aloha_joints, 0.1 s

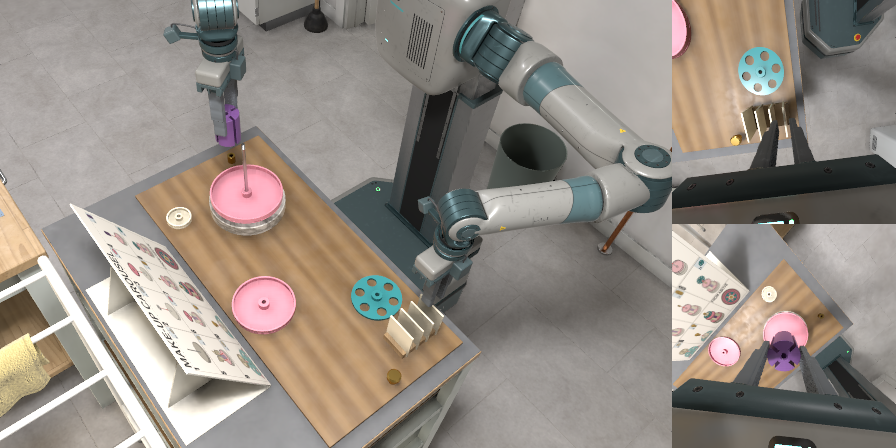R joints 112 9 -95 73 -69 95 -64, 650 15 292, 0 0 -100, -79 -61 0, 53. L joints 120 77 -121 108 95 -86 -60, 499 517 124, 0 0 -100, -100 -1 0, 20. Torso joints 721. Base. Camera 1101 863 1175, -42 -45 -79, -78 62 6
[2.089, 1.347, -2.106, 1.890, 1.665, -1.506, -1.053, 0.16, 1.952, 0.156, -1.658, 1.270, -1.211, 1.655, -1.110, 0.41, 0.721, 0.000, 0.000, 0.000]

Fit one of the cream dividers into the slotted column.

[2.082, 1.350, -2.109, 1.889, 1.660, -1.498, -1.057, 0.16, 1.953, 0.157, -1.657, 1.281, -1.209, 1.653, -1.100, 0.34, 0.721, 0.000, 0.000, 0.000]
